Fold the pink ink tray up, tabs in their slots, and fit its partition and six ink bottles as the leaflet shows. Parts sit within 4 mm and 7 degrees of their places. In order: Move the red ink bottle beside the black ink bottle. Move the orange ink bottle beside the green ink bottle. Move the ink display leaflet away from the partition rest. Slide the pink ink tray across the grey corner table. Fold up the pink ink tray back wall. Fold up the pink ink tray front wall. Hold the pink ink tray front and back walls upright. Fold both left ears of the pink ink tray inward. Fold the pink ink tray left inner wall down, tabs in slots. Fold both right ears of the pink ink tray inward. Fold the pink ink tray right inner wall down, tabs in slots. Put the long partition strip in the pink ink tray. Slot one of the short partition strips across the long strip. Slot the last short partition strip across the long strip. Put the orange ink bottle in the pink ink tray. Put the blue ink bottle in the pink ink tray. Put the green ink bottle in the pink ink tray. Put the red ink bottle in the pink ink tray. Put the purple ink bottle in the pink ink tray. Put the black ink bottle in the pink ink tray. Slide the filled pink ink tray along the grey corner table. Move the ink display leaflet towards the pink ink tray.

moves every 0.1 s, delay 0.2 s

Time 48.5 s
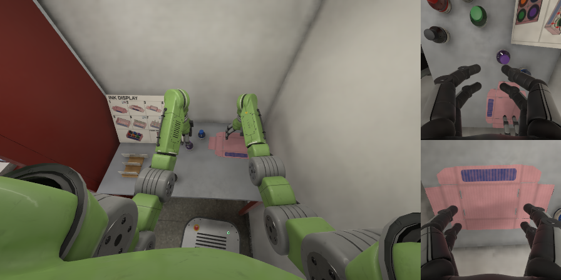C555 R542669373500600500400500508113t518435647i518565647m482565647r482435647e548613295 L470652356500600500503500600035t518525647i518475646m482475646r482525646e460611283

R500519499e500521502 L500519499e500520502
R500514499e500518502 L500514499e500517502
R500506499e500510502 L500507499e500510502
hold
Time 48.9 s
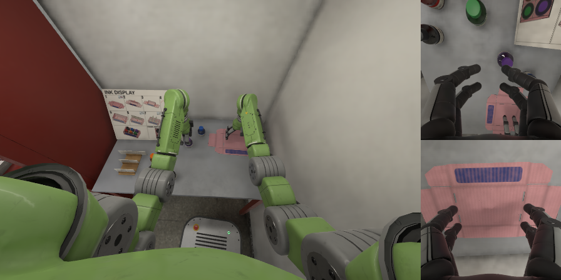C555 R542669373500600500400500508113t518435647i518565647m482565647r482435647e548613295 L470652356500600500503500600035t518525647i518475646m482475646r482525646e460611283

hold
hold
hold
hold
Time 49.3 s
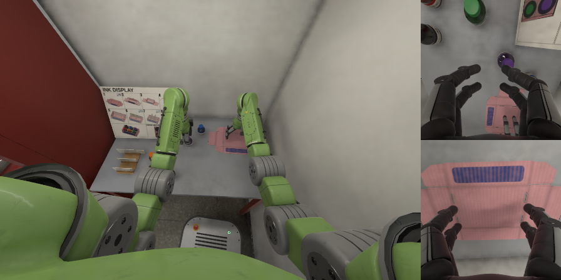C555 R542668373500600500400500508113t518435647i518565647m482565647r482435647e548613296 L470650356500600500504500600035t518525647i518475646m482475646r482525646e460611283

Lt500503501i500497501m500497501r500503501
Lt500516504i500485504m500484504r500516504
Lt500533504i500467504m500467504r500533504
Lt500539500i500459500m500458500r500542500
Lt500532496i500465496m500465496r500534496
Lt500518496
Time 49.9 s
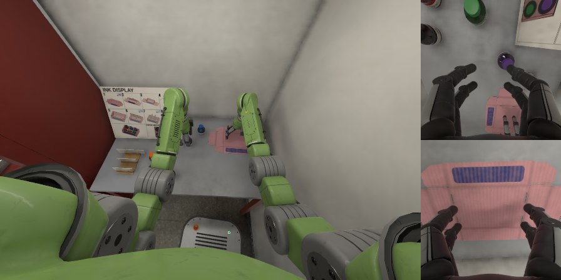C555 R542668373500600500400500508113t518435647i518565647m482565647r482435647e548613296 L470651356500600500504500600064t518541651i518461650m482461650r482540650e460611283

Lt500509497
hold
Li500499500m500499500
Lt500499500i500501500m500501500r500499500
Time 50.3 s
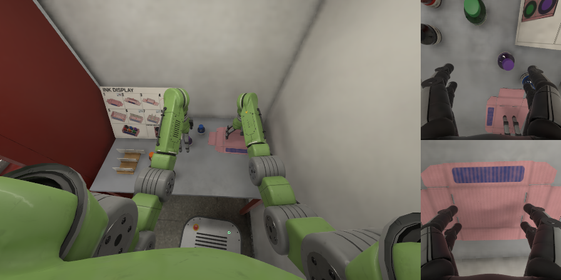C555 R542668373500600500400500508113t518435647i518565647m482565647r482435647e548613296 L470651356500600500504500600126t518573647i518427647m482427647r482572647e460611283

R502509500 Lt500490500i500507500m500507500r500494500
R503523502 Lt500487500i500512500m500512500r500488500
R503528503 Lt500489500i500511500m500511500r500488500
R502521502 Lt500492500i500511500m500511500r500489500
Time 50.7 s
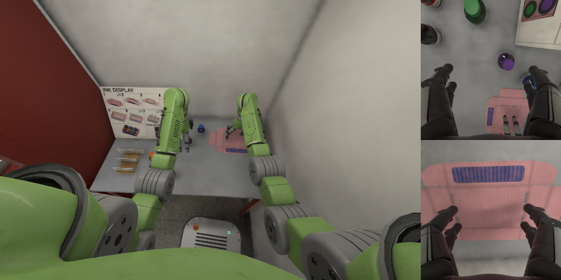C555 R543669373500600500400500508113t518435647i518565647m482565647r482435647e549613296 L470651356500600500504500600126t518572647i518428647m482428647r482571647e460611283

R501513500 Lt500494500i500511500m500511500r500489500
R501509498 Lt500495500i500511500m500511500r500488500
R501511497r500501500 Lt500495500i500511500m500511500r500489500
Lt500494500i500511498m500511498r500488496
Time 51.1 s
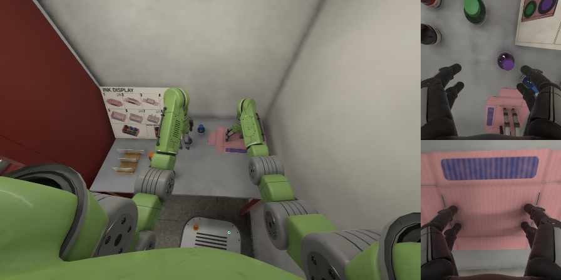C555 R543677374500600500400500508114t518435647i518565647m482565647r482434647e549615297 L470651356500600500503500600099t518558647i518443647m482443647r482557647e460611283

R493511489 Lt500493499i500511493m500511493r500488491
R482511475499499500500m500500499 Lt500492500i500512488m500512488r500487486
R472511463i500500499r500502500 Lt500491497i500512486m500512486r500489487
R468511458499499499500 Lt500491494i500511490m500511490r500490492
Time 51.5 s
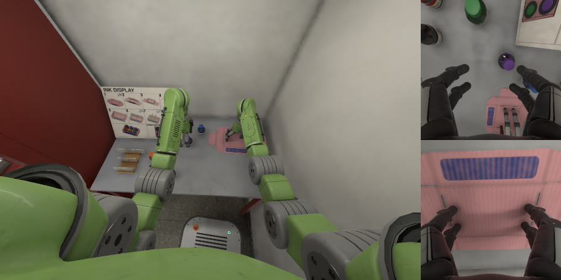C555 R543677375500600501400499508115t518434646i518565647m482565647r482434646e549616297 L470651357500600500503500600078t518551647i518457645m482457645r482541643e460611284

R467510457499499499500t501504501i500498500r500504501 Lt500491491i500511495m500511495r500490497
R468509458498498500500t501505501r500505501 Lt500490487i500510498m500510498r500490499
R469509459t501506501i500499501m500499501 Lt500489490i500512500m500512500r500488500
R469509460t501507501r500504501 Lt500491494i500510500m500510500r500495500
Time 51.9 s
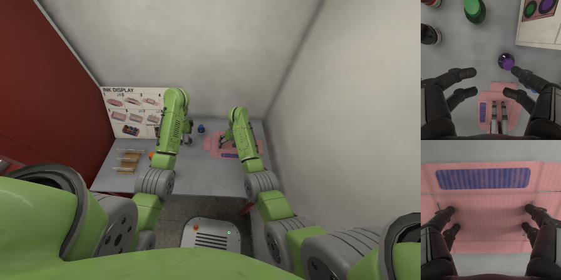C555 R531677361500600502400500507118t518431646i518566646m482566646r482433646e545623284 L470651356500600500504500600052t518539641i518471631m482471631r482527631e460611284

R469509459498499500500t501507502r500504502 Lt500493498i500505500m500505500r500495500
R469509459498498500500t500507502r500504502 Lt500494500i500504500m500504500r500497500
R475508466t500507502i500498501m500498502 Lt500495500r500497500
R484508477t500507502 Lt500493500
